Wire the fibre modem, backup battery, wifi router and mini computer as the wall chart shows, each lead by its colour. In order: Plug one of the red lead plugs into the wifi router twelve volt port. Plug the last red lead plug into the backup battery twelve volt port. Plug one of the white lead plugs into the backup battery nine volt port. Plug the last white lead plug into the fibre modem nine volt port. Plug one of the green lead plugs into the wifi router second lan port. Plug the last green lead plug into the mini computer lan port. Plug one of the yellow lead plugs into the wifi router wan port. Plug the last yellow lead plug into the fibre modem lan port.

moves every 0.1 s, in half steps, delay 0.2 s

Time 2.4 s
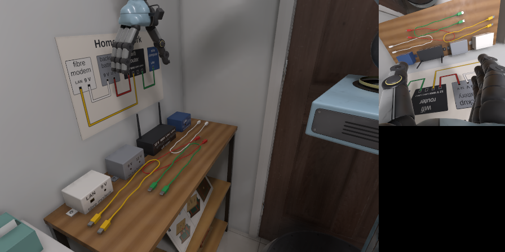C525 R459530437500600500430500429152t500408676i530590678m500590678r470590678e563411424

hold
Ri500503499r500503499
Ri500513494r500513494
Ri500520490r500520490
Ri500528482r500528482
Ri500522485r500522485
Ri500515489r500515489
Ri500507494r500507494
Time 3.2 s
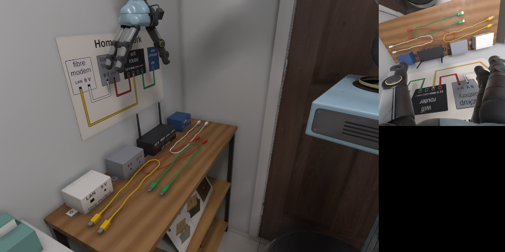C525 R459530437500600500430500429152t500407676i530614666m500590678r470614666e563411424

hold
Ri500501499r500501499
hold
Ri500503497r500503497e496496483
Ri500504496r500504496e494494471
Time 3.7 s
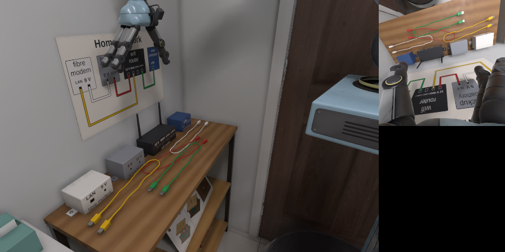C525 R459530437500600500430500429152t500407676i530621660m500590678r470621660e563411424

Re492494467
Ri500503497r500503497e494494471
Re493496474
hold
Ri500503497r500503497
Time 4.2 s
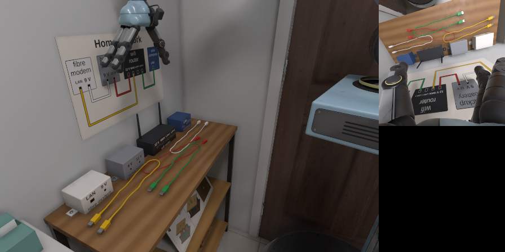C525 R459530437500600500430500429152t500407676i530621661m500590678r470621661e561410418

hold
Ri500503497r500503497
Ri500503497r500503497
Ri500503497r500503497
R504502499t500501500i500506494m500499500r500506494
R518510490503496503500t500505500m500495500
R537520479507492508500t500508500m500492500
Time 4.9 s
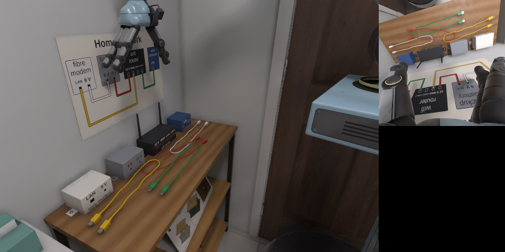C525 R459530437500600500430500429152t500407676i530618663m500590678r470618663e561409416

R562534462510488512500t500510500m500490500
R582544451513484515500t500510499m500490499
R592552444514482519500t500509499m500490499
R595554444514480519500t500508500m500490500
R598554445514480519500t500506500m500490500
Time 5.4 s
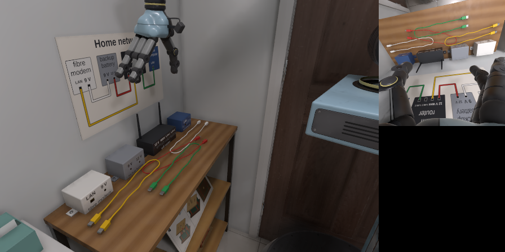C525 R472538429491599507437500422133t500420676i530619662m500577678r470619662e570403411

R593554446514482519500t500506500m500489500
R583548452510484518500t500507500m500488500
R572542458507486515500t500508500m500488500
R556532470506488510500t500508499m500488500
R542524475505492509500t500508500m500488500
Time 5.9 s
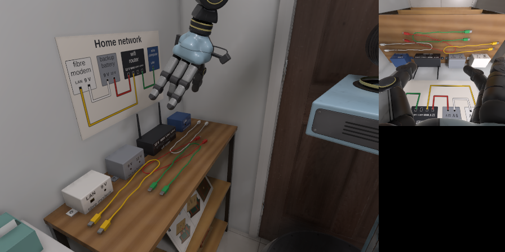C525 R494550416473595515450500414108t500429676i530619662m500560678r470619662e584396398

R524514485502496506500t500509500m500488500
R510508494501498502500t500509500m500488500
R501500502t500510500m500488500
Rt500510500m500488500
Rt500509500m500488500
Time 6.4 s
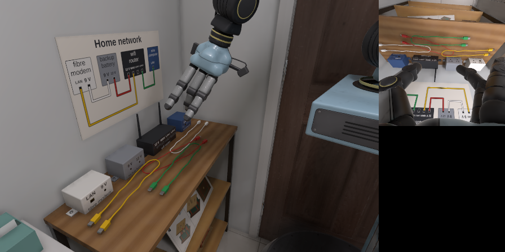C525 R501555412467593517454500411079t500441676i530619662m500543678r470619662e587394391

Rt500510500m500488500
Rt500511500m500489500
Rt500512500m500495500
Rt500512500m500496500
Rt500512500
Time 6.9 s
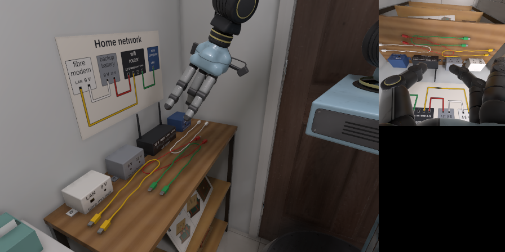C525 R501555412467593517454500411048t500455676i530619662m500526678r470619662e587394391

Rt500512500
hold
Rt500506498i500504496m500489497r500504496
Rt500502500i500506495m500499500r500506495
R502508509499506498500t500504500m500498500
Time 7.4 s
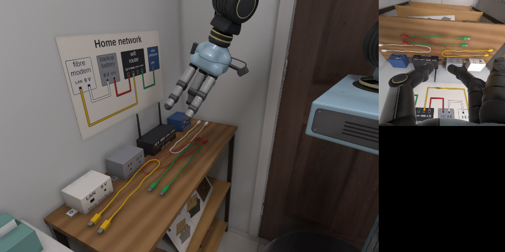C525 R501555412467593517454500411030t500470676i530619662m500523678r470619662e587394391

R504526526497518497500t500504500
R505550549496534493500t500505500
R506572569494552490500t500502500m500498500
R508580580490564488500t500507498i500497502m500488496r500497502
R510578582487570488500t500501500i500500499m500500501r500500499
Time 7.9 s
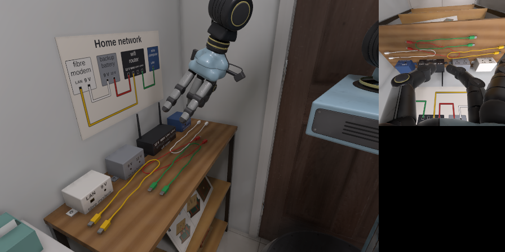C525 R502561418473594520441500420021t500475676i530624657m500520678r470625657e581396392

R510572576487570488500t500502500i500501499m500499500r500501499
R509568569487570491500m500507502
R508566567486570493500m500504501
R509564569483572496500
R512568572482570497500
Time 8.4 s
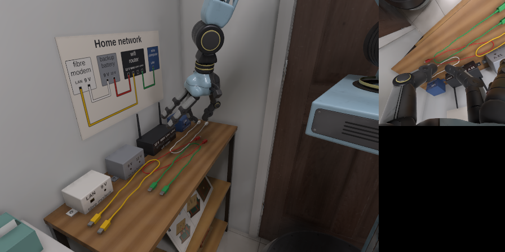C525 R505580437495598518405501468017t500478675i530625657m500518678r470625656e559408404

R513574576482570500500
R516578579483564502500
R514574575487552503500
R514562565491536502500
R506546550494524502500
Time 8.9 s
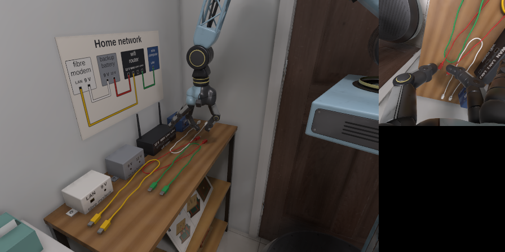C525 R509599455503600503404502527018t500478675i530625657m500520678r470625657e548422428

R500530534497516503500
hold
hold
hold
hold
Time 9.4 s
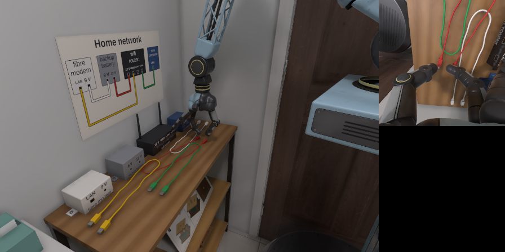C525 R510607464502600499409502542018t500478675i530625657m500520678r470625657e547432442

R502512499500498500500
R503524497500494500500
R505536496500494500500
R505538496500496500500
R502538496i500497503
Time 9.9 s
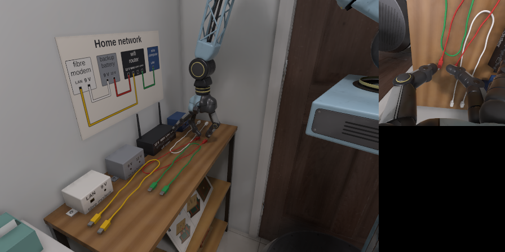C525 R510610464501600499408502540018t500478675i530628654m500520678r470625657e546433442

R499534498i500492508
R496530501i500489510
R494528500497498487500i500487512
hold
Ri500483515
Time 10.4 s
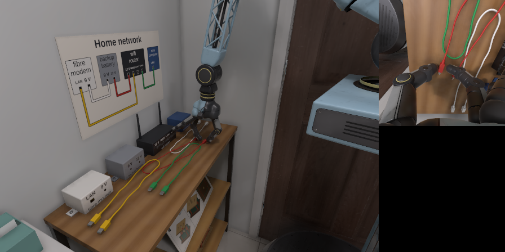C525 R511615464494600501408494539018t500478675i530635646m500520678r470625657e545436446

R496520498i500483515
Ri500482516
Ri500481517
R497514497t500496501i500479518m500504500
R497502497t500495501i500478519m500505500
R499488498i500477520m500504500
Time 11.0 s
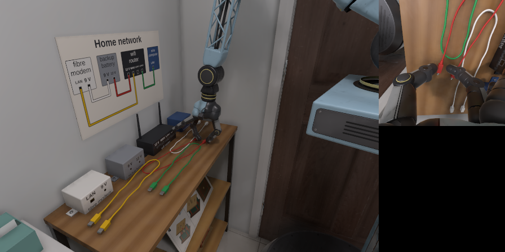C525 R511615464491600502409491539018t500478675i530633649m500520678r470625657e546436447

R502478496t500497500
R506474495i500477518
R507476496497500484500i500486511
R504480499498502491500i500507494
Ri500514489
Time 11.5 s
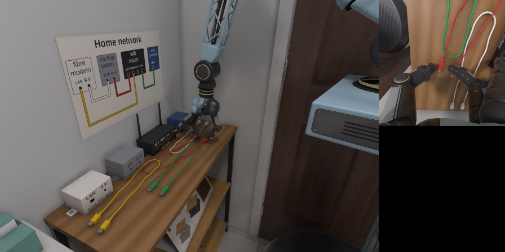C525 R511611463498600500408498539028t500473676i530613666m500524678r470625657e547433444

R503498500i500513490
hold
hold
R500510500
R500522500
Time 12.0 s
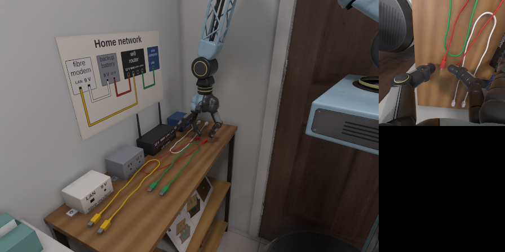C525 R512609463501600499408501540028t500473676i530624657m500524678r470625657e547432442

R500532500
R500532500
R500526500
R500522500
R500516500
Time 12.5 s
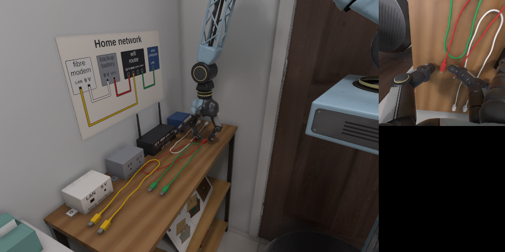C525 R512614463501600499408502540028t500473676i530624657m500524678r470625657e544436444

R500514500
hold
hold
R502504499
R502500499t500501500m500501501
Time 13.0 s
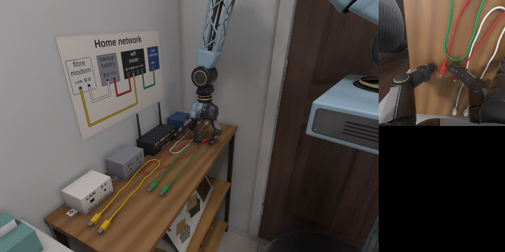C525 R512617463501600499408501540028t500473676i530624657m500524678r470625657e542438445

hold
Rm500502501
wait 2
Rt500503500m500497500
Rt500505500m500495500
hold
Rt500505500m500495500
Rt500505500m500495500
Rt500505500m500495500
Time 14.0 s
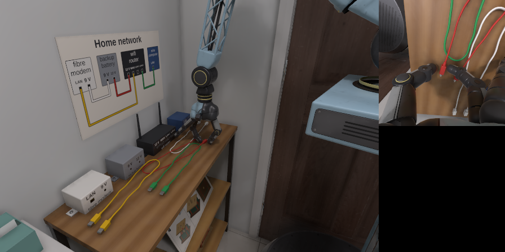C525 R512617463501600499408501540020t500477676i530624657m500521678r470625657e542438445

Rt500505500m500495500
Rt500505500m500495500
Rt500501500m500498499
Rt500503498i500499501m500493497r500497502
Rt500505497i500495505m500489495r500493506
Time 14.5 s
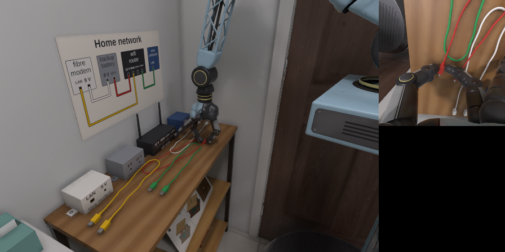C525 R512617463501600499408501540010t500483676i530624657m500516679r470625657e542438445

Rt500506497i500492507m500488495r500493506
R500498500t500507498i500492507r500492506
R500496500i500492506r500492506
R500492500i500491506r500492506
R500488500i500493505r500492505
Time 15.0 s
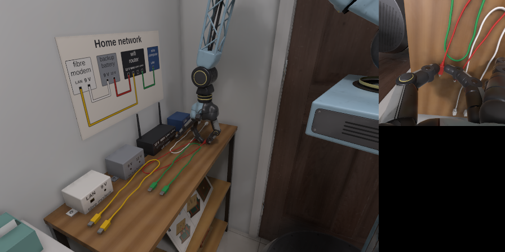C525 R512617463501600499408502540008t500483675i530618663m500514677r470617663e542438445

R500480500i500492505r500492505
R500472500i500492505r500492505
R500468500i500494503r500492505
R500468500i500495503r500492504
R501476502
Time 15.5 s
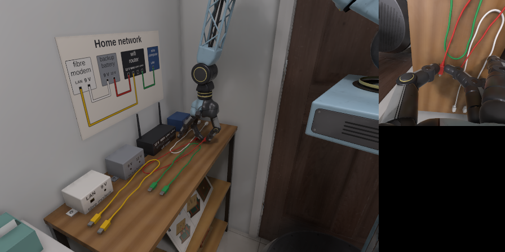C525 R512613463501600499408501540007t500484676i530606671m500514677r470605671e544435444

Ri500495502
Rt500507497i500498501r500496501
hold
Ri500497501m500490497
Ri500498501
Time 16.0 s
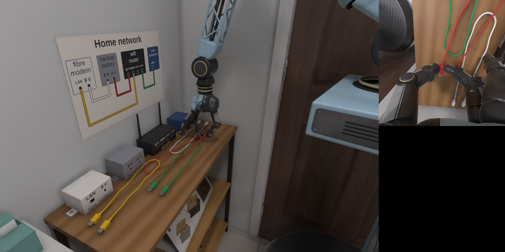C525 R512608463501600499408501540007t500484676i530599675m500514677r470597675e547431442

hold
Ri500498501
hold
hold
R503496495501486502500t500513494i500503498m500480490r500505498
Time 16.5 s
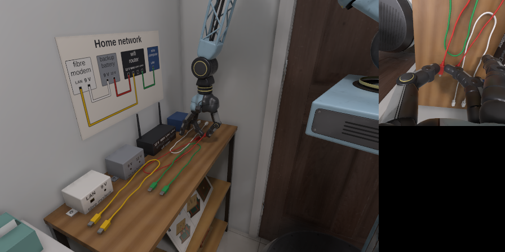C525 R512608463501600499408502540007t500484675i530597676m500515678r470594676e547431442

R506494489503468503500t500522489i500504498m500467482r500506498
R504490486502448509500t500526486i500502499m500461477r500503499
R496490490502434511500i500499500r500499501
R489488494500426513500i500497501r500497502
R482488494499424511500i500497501r500497501
